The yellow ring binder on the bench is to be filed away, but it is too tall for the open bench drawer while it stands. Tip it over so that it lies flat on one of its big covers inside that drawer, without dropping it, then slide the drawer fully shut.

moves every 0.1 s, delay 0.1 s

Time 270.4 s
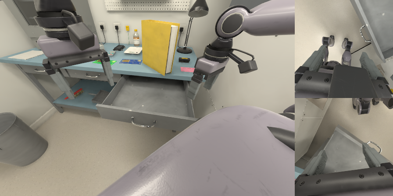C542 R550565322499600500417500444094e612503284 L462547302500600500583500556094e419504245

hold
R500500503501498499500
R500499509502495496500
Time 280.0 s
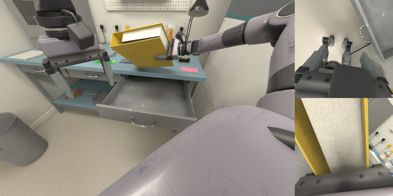C542 R512550399410520538512426567072e587510317 L462547302500600500583500556094e419504245

R497502482511491494500
R497503482511491494500
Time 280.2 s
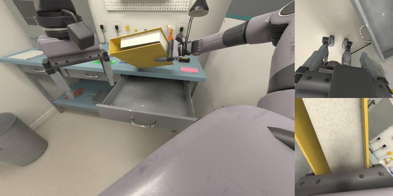C542 R512551396409523534502420560072e588509316 L462547302500600500583500556094e419504245

R496503481511491495500
R495503480512490495500
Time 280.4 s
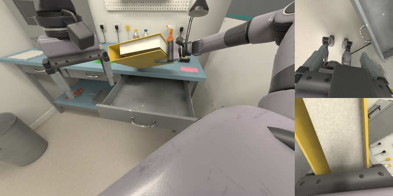C542 R511553392408526531493415552072e588509315 L462547302500600500583500556094e419504245

R494502480512490495500
R492501481513491496500
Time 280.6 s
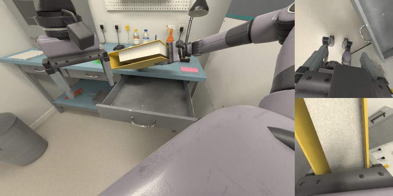C542 R510554388408529526484411544073e589508315 L462547302500600500583500556094e419504245

R491501482514491496500
R490500484514491496500
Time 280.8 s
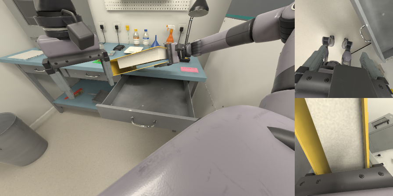C542 R508556384408532523476409533072e589507314 L462547302500600500583500556094e419504245

R487499484513492496500e498494498
R483496485513493496500
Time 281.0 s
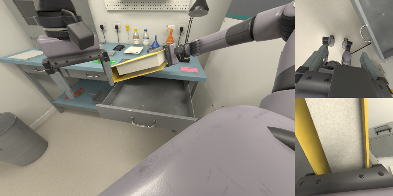C542 R505557381409536520469408523072e587505314 L462547302500600500583500556094e419504245

R479493488511494496500
R478491491507495496500
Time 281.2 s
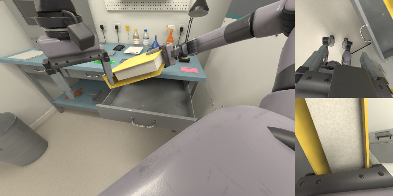C542 R500556378410540519463408514072e585502314 L462547302500600500583500556094e419504245

R480491494504496497500
R484491497502498498500
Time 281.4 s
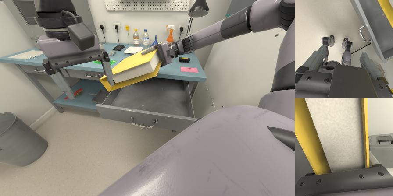C542 R496555377412544517457410510072e580499314 L462547302500600500583500556094e419504245

R492493499
R498495500
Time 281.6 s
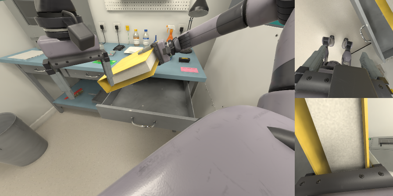C542 R493554377413546517455411510072e577497314 L462547302500600500583500556094e419504245

hold
hold
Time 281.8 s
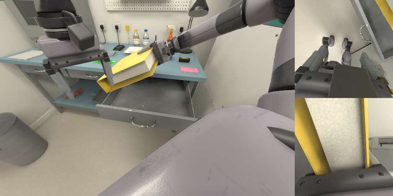C542 R493554377413546517455411510072e577497314 L462547302500600500583500556094e419504245

R501496499502500503500
hold
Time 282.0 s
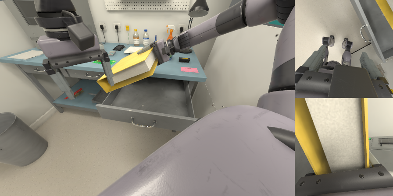C542 R493554377413546517455411510072e578497314 L462547302500600500583500556094e419504245

R501502500502499505500
R501512501502498507500
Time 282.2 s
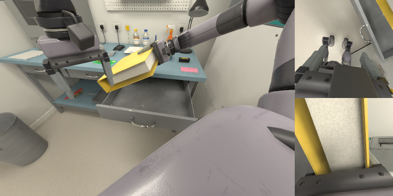C542 R493555377412544517456410508072e578498314 L462547302500600500583500556094e419504245

R503524502501498508500
R503531502
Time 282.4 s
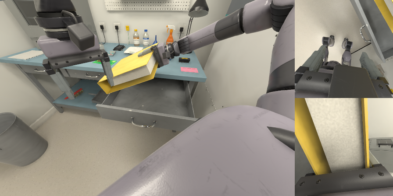C542 R494561378410541516460409507072e580504317 L462547302500600500583500556094e419504245

R502535500501500505500
R500536498
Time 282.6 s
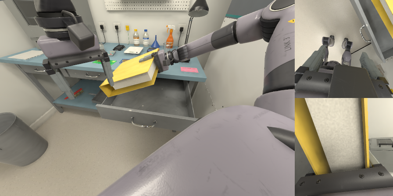C542 R494569378410540517461408507072e581510320 L462547302500600500583500556094e419504245

R500536498
R500534498
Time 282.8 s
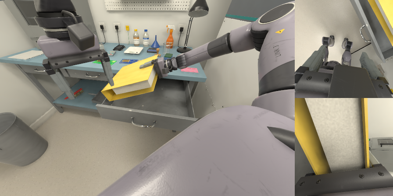C542 R494578378410539517461408507072e581516323 L462547302500600500583500556094e419504245

R500529498e492516509
R501523498e492513507
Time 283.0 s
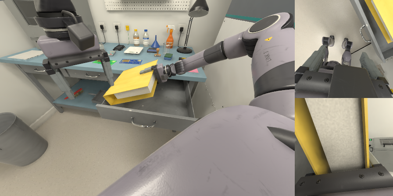C542 R494586378410539517461408507072e579520325 L462547302500600500583500556094e419504245

R500514499e498512504
R500504499e503508501
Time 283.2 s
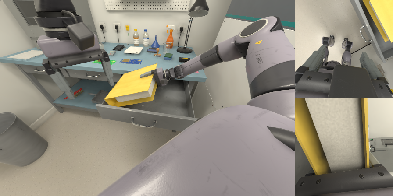C542 R494590378410540516461408507072e578522326 L462547302500600500583500556094e419504245

Re504504500
Re504503499
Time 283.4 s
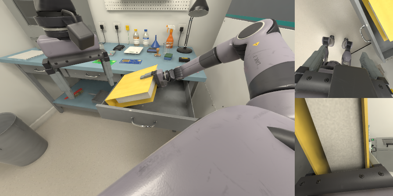C542 R494591378410540517461408507072e578522326 L462547302500600500583500556094e419504245

Re504503499
R500497499500500503500e505504499
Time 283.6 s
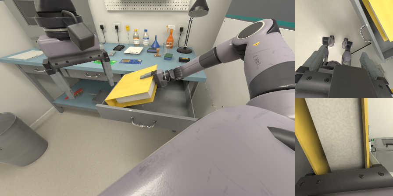C542 R494591378410540516461408507072e578522326 L462547302500600500583500556094e419504245

Re505504499
Re505504499
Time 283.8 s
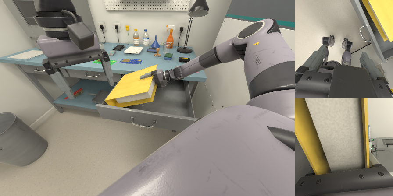C542 R494591378410540516461408507072e578522326 L462547302500600500583500556094e419504245

Re505503499
Re504502499
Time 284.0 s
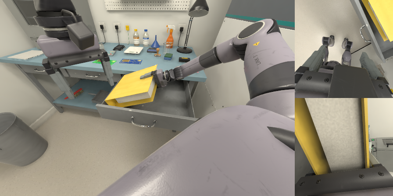C542 R494591378410540516461408507072e578522326 L462547302500600500583500556094e419504245

Re504503499
Re505504499
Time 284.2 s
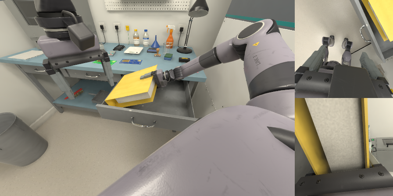C542 R494591378410540516461408507072e578522326 L462547302500600500583500556094e419504245

Re505504499
Re505504499
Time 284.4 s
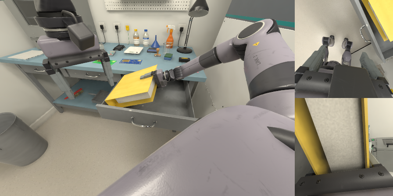C542 R494591378410540516461408507072e578522326 L462547302500600500583500556094e419504245

Re504503499
Re504503499
R500498499e505506499 L500502499
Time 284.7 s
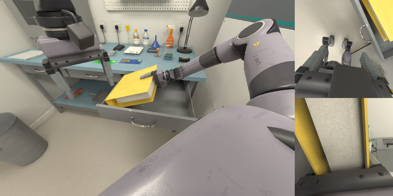C542 R494591378410540516461408507072e578522326 L462547302500600500583500556094e419504245

R500504499e505511499 L500508499e500508500
R501513500e505519499 L500517499e500516500
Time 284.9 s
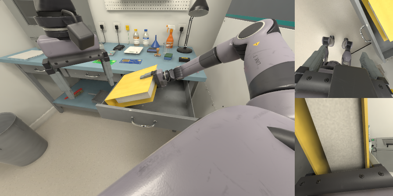C542 R494591378410540516461408507072e578522326 L462547302500600500583500556094e419504245

R501519500e505524499 L500522499e500522500
R500519499e505525499 L500522499e500523500
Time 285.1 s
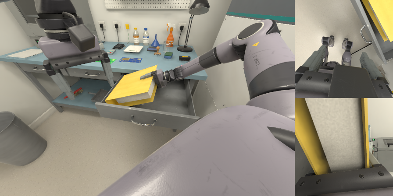C542 R494591378410540516461408507072e578522326 L462548302500600500583500556094e419504245

R499515499e505523498 L500519499e501521500
R500508499e505516498 L500512499e501514500
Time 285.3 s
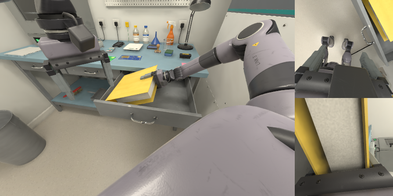C542 R494591378409539516461408508072e578522326 L462547302500600500583500556094e419504245

Re504508499
R501499500e503504500 L501500499
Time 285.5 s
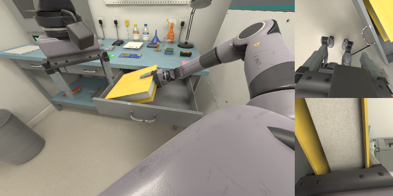C542 R494590378409538516463407507072e578522326 L462547302500600500583500556094e419504245

Re502501500
Re502502500
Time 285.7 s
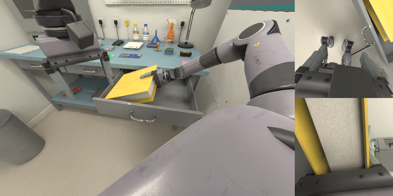C542 R494590378409538516463407507072e578523326 L462547302500600500583500556094e419504245

Re502500499
Re502500499
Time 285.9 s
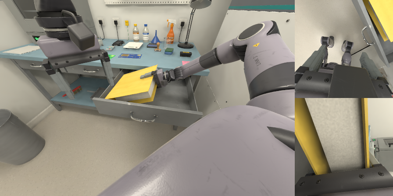C542 R494590378409538516463407507072e578523326 L462547302500600500583500556094e419504245

Re502500499
R500500500501500497521e503501499
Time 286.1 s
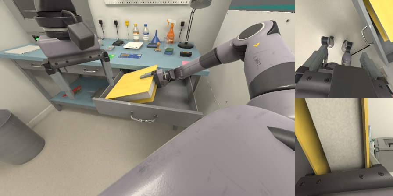C542 R494590378409538516463407507072e578523326 L462547302500600500583500556094e419504245

Re502499499
hold
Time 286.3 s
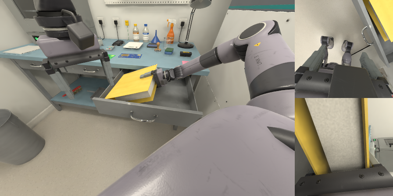C542 R494589378409539516462408508072e579523326 L462547302500600500583500556094e419504245

R501503500501500499500
hold
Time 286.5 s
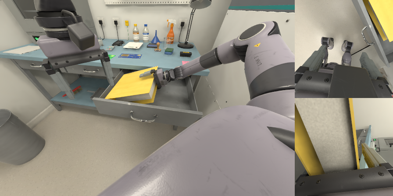C542 R494591378409539516462408507094e579523326 L462547302500600500583500556094e419504245

hold
R500499499500500498500
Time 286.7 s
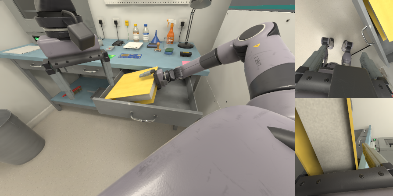C542 R494590378409539516462408507094e579523326 L462547302500600500583500556094e419504245

R500499499499500495500
R500498499499500492500
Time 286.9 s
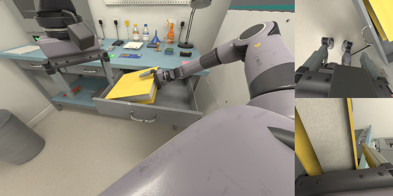C542 R494590378410541516460409507094e578522326 L462547302500600500583500556094e419504245

R500498499498500491500
R501499499498500490500 L500500500
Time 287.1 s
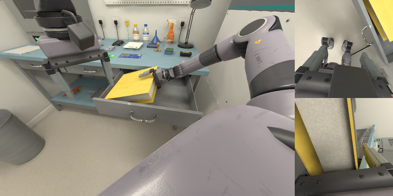C542 R494590378413546515454411508094e576518326 L462547302500600500583500556094e419504245

R502499500498500490500
R506499499498500491500
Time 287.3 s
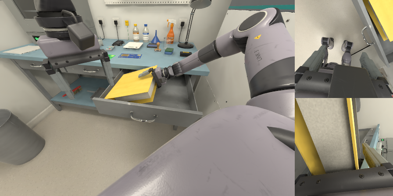C542 R494590378416552515449415510094e573515325 L462547302500600500583500556094e419504245

R514501498499500494500
R520502496
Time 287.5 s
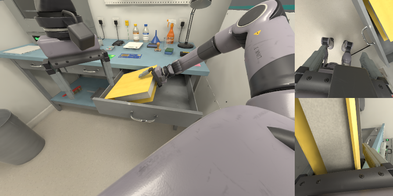C542 R497590378418556514445417510094e573512325 L462547302500600500583500556094e419504245

R522505495
R522508495
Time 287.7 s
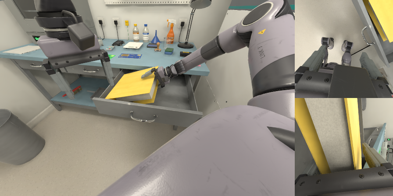C542 R501591377418556514445417510094e576513324 L462547302500600500583500556094e419504245

R521510496
R518512496
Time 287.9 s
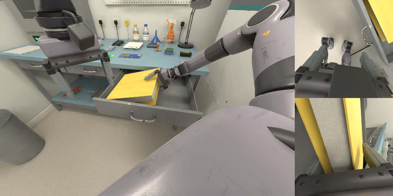C542 R506594376418556514445417511094e579514323 L462547302500600500583500556094e419504245

R515515496
R513517497
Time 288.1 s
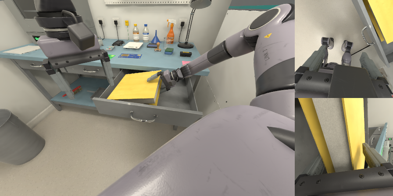C542 R509597375419556514445417510094e581516323 L462547302500600500583500556094e419504245

R512517498
R511517498
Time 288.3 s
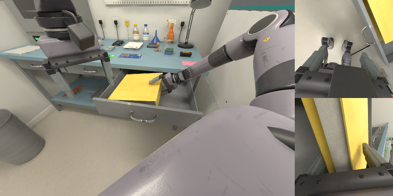C542 R512601374419556514445417511094e582519323 L462547302500600500583500556094e419504245

R509516498
R510513498
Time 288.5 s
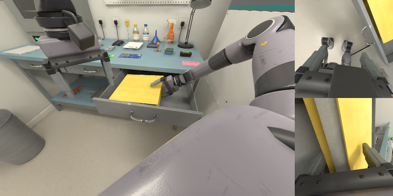C542 R514605374419557514444418511094e583521324 L462547302500600500583500556094e419504245

R513507497e502500499
R517502496e504496497
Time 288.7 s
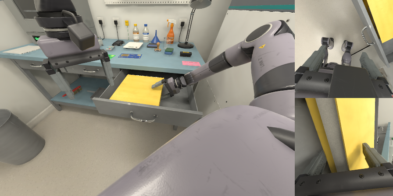C542 R517608373419557514444418511094e584522324 L462547302500600500583500556094e419504245

R518497496e509495494
R519496496
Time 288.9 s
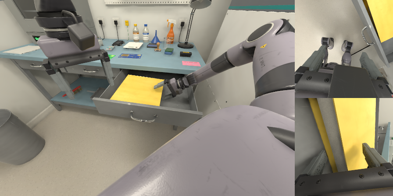C542 R520607373419557515444418510093e586521323 L462547302500600500583500556094e419504245

R515492497
R510489498
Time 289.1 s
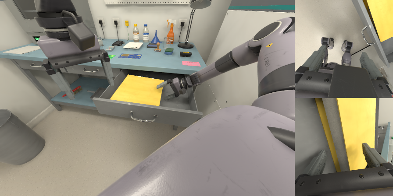C542 R524605372419557514444418510093e588520321 L462547302500600500583500556094e419504245

R505493499
hold
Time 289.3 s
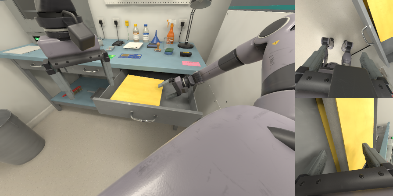C542 R525603372419557515444418510093e589518320 L462547302500600500583500556094e419504245

hold
hold
R501488499500500500460
